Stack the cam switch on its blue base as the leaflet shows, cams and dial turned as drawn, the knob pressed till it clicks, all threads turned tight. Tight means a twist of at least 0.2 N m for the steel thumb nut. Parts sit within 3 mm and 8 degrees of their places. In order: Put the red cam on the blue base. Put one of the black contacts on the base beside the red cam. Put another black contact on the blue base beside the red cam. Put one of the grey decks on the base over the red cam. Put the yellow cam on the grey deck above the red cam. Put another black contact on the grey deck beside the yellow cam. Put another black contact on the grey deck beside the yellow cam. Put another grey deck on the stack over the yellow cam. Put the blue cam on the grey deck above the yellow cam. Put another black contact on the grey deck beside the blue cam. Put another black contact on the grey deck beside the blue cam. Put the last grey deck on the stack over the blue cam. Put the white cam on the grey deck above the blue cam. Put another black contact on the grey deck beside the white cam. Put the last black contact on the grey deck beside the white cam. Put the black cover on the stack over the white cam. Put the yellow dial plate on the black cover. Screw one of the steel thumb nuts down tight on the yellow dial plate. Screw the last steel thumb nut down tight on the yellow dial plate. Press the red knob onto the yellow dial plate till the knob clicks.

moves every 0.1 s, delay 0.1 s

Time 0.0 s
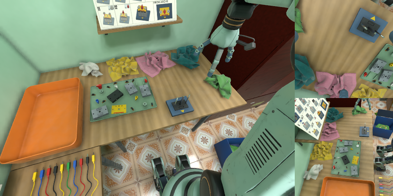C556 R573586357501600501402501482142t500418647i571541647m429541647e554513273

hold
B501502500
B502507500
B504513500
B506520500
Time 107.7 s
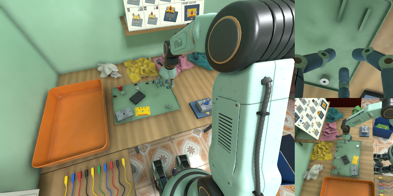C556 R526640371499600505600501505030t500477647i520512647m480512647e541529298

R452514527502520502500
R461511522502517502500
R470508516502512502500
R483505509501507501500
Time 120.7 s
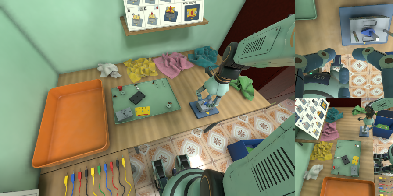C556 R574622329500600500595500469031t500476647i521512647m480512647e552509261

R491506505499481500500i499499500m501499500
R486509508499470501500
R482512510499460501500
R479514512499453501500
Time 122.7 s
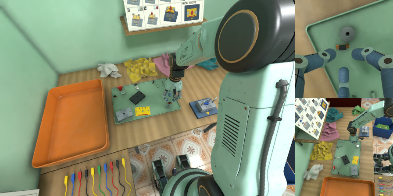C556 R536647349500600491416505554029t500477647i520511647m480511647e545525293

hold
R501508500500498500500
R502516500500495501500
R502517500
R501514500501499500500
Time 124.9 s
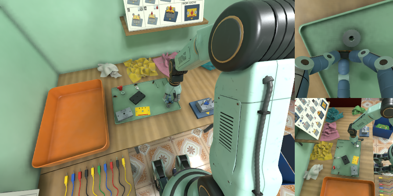C556 R536654350500600492414504550009t500485647i515509647m495502647e544528297

hold
hold
R500492500t500503499i496497499m501500500
R501484500i496496498m501499499
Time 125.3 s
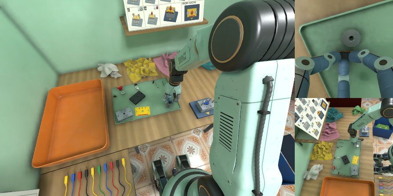C556 R536654350500600492414504550008t500486647i514509647m495503646e544528297

R506478500499499500500
R514476501499497500500i497496498
R529478502498495499500t500504499
R543481503497493499500
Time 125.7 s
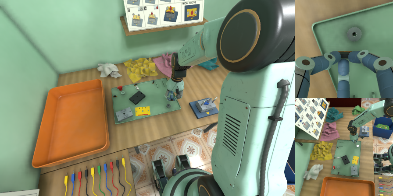C556 R539645350500600491413504548006t500486647i513509647m496502645e546524292

R550483504496491499500
R554482504495491499500
R555481503495491499500
R553483503496491499500
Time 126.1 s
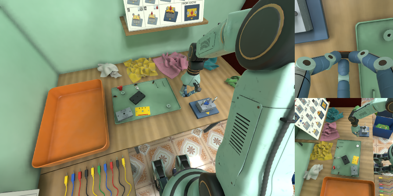C556 R561637351502599486407507537006t500487647i513509647m496502645e553523291

R546489501497492499500
R539495498497493499500
R524505495
R511513493499499499500
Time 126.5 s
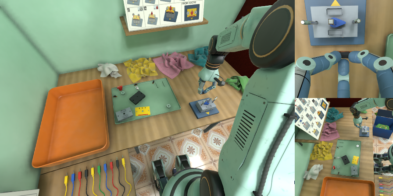C556 R581631351505598481404509525006t500487647i513509647m496502645e559524292

R503511495
hold
R500500500500500499500
hold
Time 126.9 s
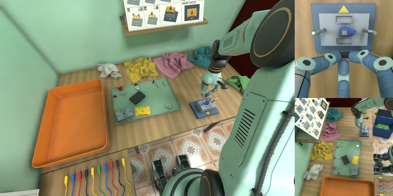C556 R584635349506598480403510524006t500487647i513509647m496502645e561525293

hold
R501504494501499500500
R503508488502499500500
R503509489502499500500
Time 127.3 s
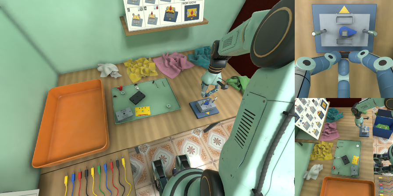C556 R585636348506598481403511523006t500487647i513509647m496502645e561524292

R502508494
R501508497t500503498i498495498
R500507499
hold
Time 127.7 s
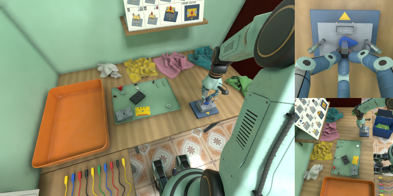C556 R585640345507598482403510523006t500487647i513509647m496502645e561524292

R500501500
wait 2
Rt500502499i499498499
Rt500499500i499500500
Rt500498500i502501500m498501500
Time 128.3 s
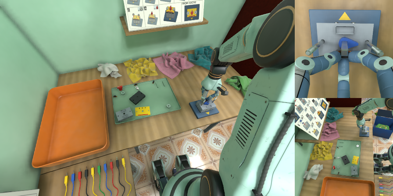C556 R585641345507598482403511523007t500486647i514509646m496502645e561524292

Rt500496500i504502500m496502500
Rt500493500i508504500m488507501
Rt500495500i509504501m488507502
Ri505502501
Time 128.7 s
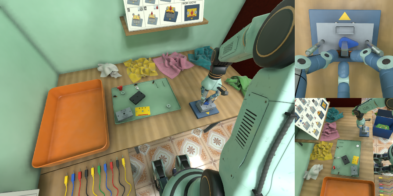C556 R585641345507598482403511523020t500480647i518511646m489506645e561524292

Ri499499500m495503501
R500495502i497498500
R499485505i497497500m499501500
R497479508i498499500
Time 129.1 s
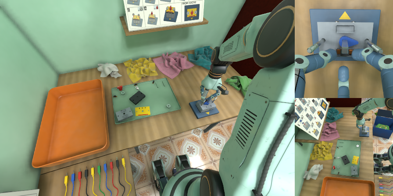C556 R585639345507598482403511523026t500479647i519511647m483510646e561524292

R496478510
R498483509
R499492505500500501500
hold
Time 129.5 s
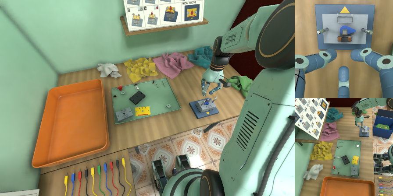C556 R584631349507598482403510523025t500479647i518511647m482510646e560522290

hold
hold
R493502504501496500500t500499500i502501500m498501500
R484504510501490500500
R474506516501484501500
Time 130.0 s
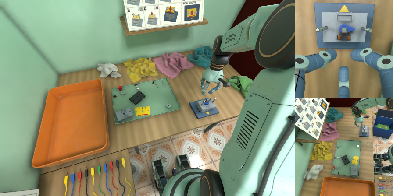C556 R583631350506598483403510521026t500478647i518511647m482510646e559523290

R465507521501480501500i501500500
R458508525502475501500
R453510529502472501500
R451511530501471501500
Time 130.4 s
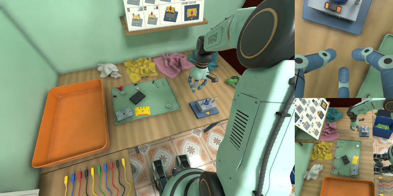C556 R568634359510599487401509490029t500478647i520511647m481511646e554526295

R450511531501470500500
R450511530501470500500
R451511529500471500500
R450511531500470499500
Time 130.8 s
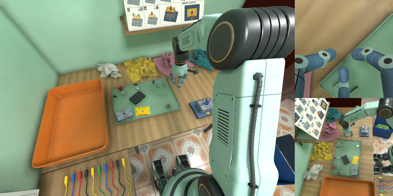C556 R547639372515599493415509448029t500478647i520511647m481511646e545533302

R452511530500471498500
R457510526500474498500
R464508522500478499500
R473506517500483499500
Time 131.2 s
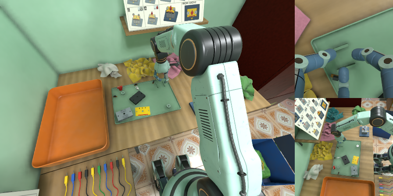C556 R526643385520598499445510417029t500478647i520511647m481511646e534544310

R482504512500489499500
R490502506500494500500
hold
hold
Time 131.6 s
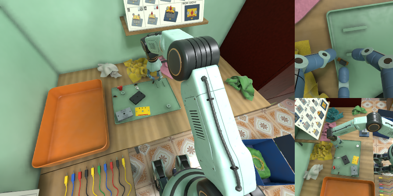C556 R517645391521598502462510408029t500478647i520511647m481511646e529551314

hold
R502505502
R502510504
R502511504
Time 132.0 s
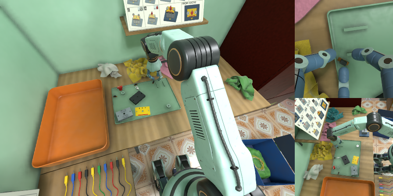C556 R517646391521598502462510408029t500478647i520511647m481511646e530551314

R501509503501500500500
R501509501
R500508500
hold
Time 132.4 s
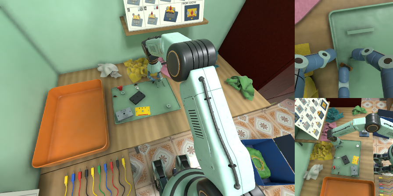C556 R518650393521598503462511408029t500478647i520511647m481511646e529554315

R500502499m498501501
R499501496
R497501493m497502502
R496501491m496503503
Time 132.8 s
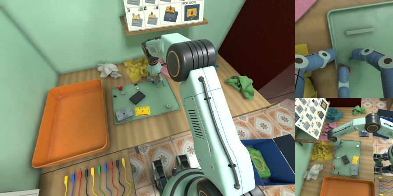C556 R518651392520598503462511408027t500478647i520511647m483509645e529553315

R497501490
R497501490m495504503
R497501491m495505503
R498502494m495506503
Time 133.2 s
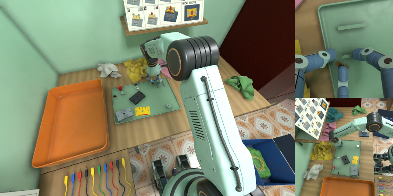C556 R516651388520598503462511408027t500478647i520511647m482509646e529550313

R499501498499501500500
R497495499500505501500m494507503
R494490500501512502500
R489490500501523505500m497502500
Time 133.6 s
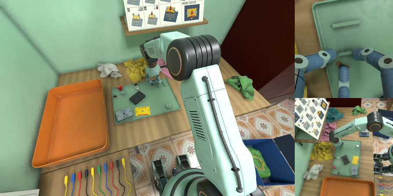C556 R515650386520598503458511410029t500478647i520511647m480512648e529549312

R485494501501531508500m502498499
R486496501500529507500m503497498
R489497501499521505500m503497499
R494499500500511503500
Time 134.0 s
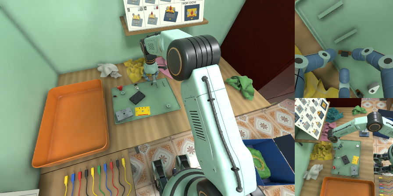C556 R509647386511599498426506433030t500478647i520511647m479513648e529550313

R499500500500504501500
hold
hold
R498509501
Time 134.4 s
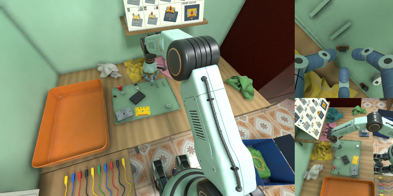C556 R508646387508600497419504441029t500478647i520511647m480511647e529550313

R497517503500499500500
R498518503
R500514501
R500508500
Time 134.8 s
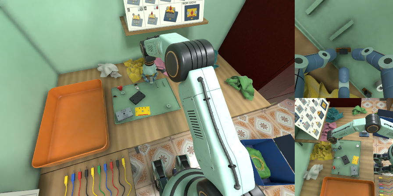C556 R507652387508600496420504440029t500478647i520511647m480511647e528554315

hold
R500501500
Rt500506500i496498500m504497500
hold
Rt500506500i496497500m504497500
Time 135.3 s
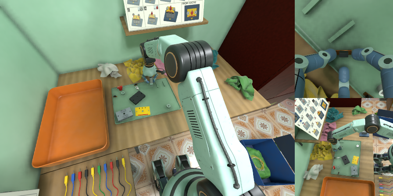C556 R507654388508600497420504440026t500479647i519511647m482511647e528555315

Rt500506500i495497500m504498500
Rt500502500i499500500m504498500
Rt500501499m504498500
Rt500500499i500499499m504497500
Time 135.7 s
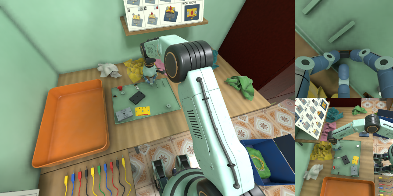C556 R507654387508600497420504440017t500485648i516510648m487507647e528555315

Rm504497500
Rm505497500
Rm505498500
Ri499498499
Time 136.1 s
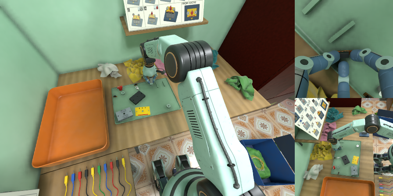C556 R507654387508600497420504440013t500484647i517510647m492504647e528555315

Rt500502499i497497499m501500499
hold
hold
Rt500503499i496497498m501499499
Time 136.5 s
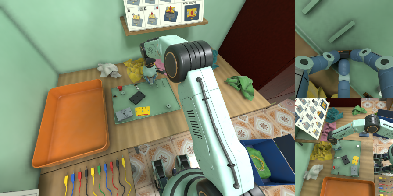C556 R507654387508600497420504440011t500484647i517510647m495503646e528555315

Rt500504499
Ri495497498
hold
hold
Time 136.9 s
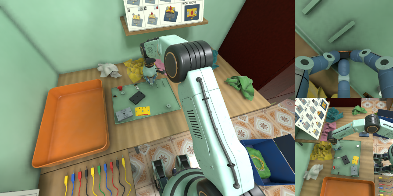C556 R507654387508600497420504440010t500485647i516511647m495503645e528555315

R500500500
R500499500
hold
hold
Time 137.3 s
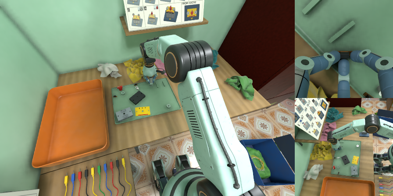C556 R507654387508600497420504440010t500485647i515511647m496502645e528555315

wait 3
Rt500502499i497496498m499501500
Rt500499499i500497499m494504501
Rt500495499i502499499m488507501
Rt500494499i503500499m487507501
Rt500495500i503501500
